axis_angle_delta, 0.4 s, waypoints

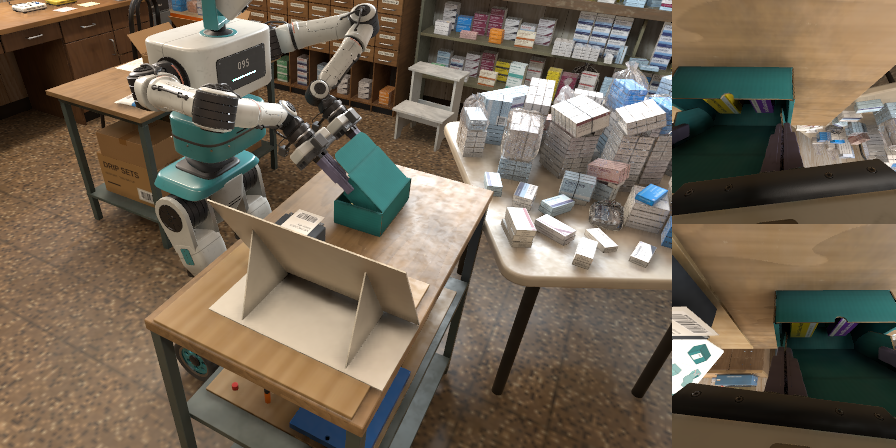R 517 -42 118, 79 4 -61, 4 99 12, 2. L 507 143 117, 79 4 -62, -15 98 -12, 2. Base. Camera 1050 -1058 811, -40 71 -58, 86 51 3

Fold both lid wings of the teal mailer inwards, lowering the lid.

right position: -0.1 0.0 -0.2; rotation: -0.07 -0.99 -0.10 0.9; gripper: 1.6
left position: -0.1 0.0 -0.2; rotation: 0.16 -0.99 0.00 1.1; gripper: 0.0
base: 0.0 0.0 0.0
